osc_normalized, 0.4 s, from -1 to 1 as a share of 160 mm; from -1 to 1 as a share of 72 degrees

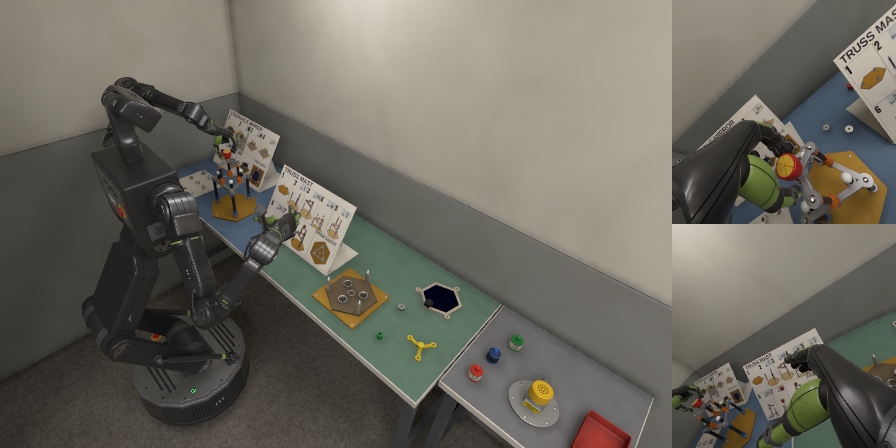R 276 -380 376, 23 92 -31, 97 -25 0, 96, tips 15 -12 123, 21 106 124, 4 106 125, -13 107 122, -28 104 102. L 440 195 295, 1 1 -100, -100 5 0, 48, tips 15 -15 124, 24 -78 125, 6 -78 125, -10 -41 66, -21 -39 60. Base. Camera -284 -1211 1141, 55 55 -63, 73 -68 4

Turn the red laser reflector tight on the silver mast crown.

[0.001, -0.007, -0.003, 0.000, 0.000, 0.000, -1.00, 0.000, 0.000, 0.000, 0.000, 0.000, 0.000, 0.000, 0.000, 0.000, 0.000, 0.000, 0.000, 0.000, 0.000, 0.000, 0.006, -0.008, 0.001, -0.012, -0.001, 0.626, 0.01, 0.000, 0.000, 0.000, 0.000, 0.000, 0.000, 0.000, 0.000, 0.000, 0.000, 0.000, 0.000, 0.000, 0.000, 0.000, 0.000, 0.000, 0.000]
